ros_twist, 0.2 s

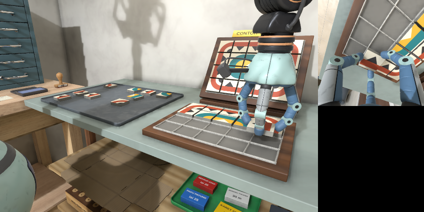R 373 -440 56, 0 0 -100, 100 1 0, 48, tips 0 -28 145, 30 17 146, -30 16 146. Base. Camera -68 -480 229, 78 54 -31, 56 -83 -1

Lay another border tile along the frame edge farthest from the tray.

twist: {linear: {x: 0.000, y: -0.048, z: -0.011}, angular: {x: -0.03, y: -0.02, z: -0.13}}
gripper: {position: 0.034}
thumb: {thumb_x: 0.000, thumb_y: 0.000, thumb_z: 0.000}
index: {index_x: 0.000, index_y: 0.000, index_z: 0.000}
middle: {middle_x: 0.000, middle_y: 0.000, middle_z: 0.000}
cmd_vel: {linear: {x: 0.000, y: 0.000}, angular: {z: 0.00}}
